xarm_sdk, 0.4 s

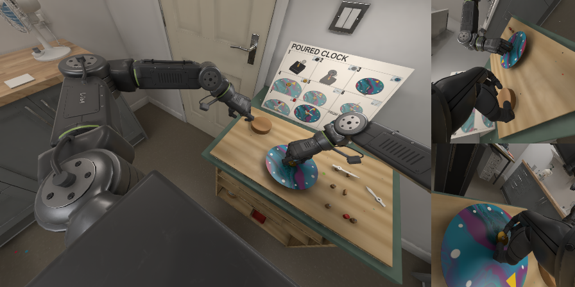R 474 -26 44, -1 3 -100, -66 75 3, 12, tips 14 22 91, 15 55 92, 5 38 53, -8 36 47, -18 35 43. L 493 204 121, 33 0 -95, -17 98 -6, 18, tips 14 -18 90, 14 -61 91, 5 -37 62, -8 -34 55, -18 -33 50. Base. Camera 113 46 506, 48 35 -80, 59 -81 0
right.set_servo_cartesian([474.2, -26.4, 43.8, 178.4, 0.7, -138.6])
right.set_gripper_position(123)
right.move_thumb(14.2, 22.2, 90.7)
right.move_index(14.9, 55.1, 91.8)
right.move_middle(5.1, 37.7, 52.9)
right.move_ring(-8.3, 35.6, 47.2)
right.move_little(-18.3, 34.9, 43.1)
left.set_servo_cartesian([492.6, 204.1, 120.7, -176.4, 18.7, -169.3])
left.set_gripper_position(191)
left.move_thumb(14.2, -17.9, 90.3)
left.move_index(13.9, -60.6, 91.1)
left.move_middle(5.1, -36.7, 62.1)
left.move_ring(-8.3, -33.9, 55.4)
left.move_little(-17.9, -32.8, 50.3)
base.move(0.0, 0.0, 0.0)

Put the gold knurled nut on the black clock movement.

right.set_servo_cartesian([475.7, -28.1, 43.0, 178.6, 1.1, -168.3])
right.set_gripper_position(0)
right.move_thumb(15.3, 26.9, 88.8)
right.move_index(16.2, 46.9, 87.9)
right.move_middle(5.1, 37.7, 52.8)
right.move_ring(-8.3, 35.7, 47.0)
right.move_little(-18.0, 35.0, 43.1)
left.set_servo_cartesian([492.6, 203.8, 120.8, -176.5, 18.7, -169.3])
left.set_gripper_position(190)
left.move_thumb(14.2, -17.7, 90.4)
left.move_index(13.9, -60.7, 91.2)
left.move_middle(5.6, -36.7, 62.1)
left.move_ring(-8.4, -33.3, 55.4)
left.move_little(-17.2, -32.7, 49.8)
base.move(0.0, 0.1, 0.0)
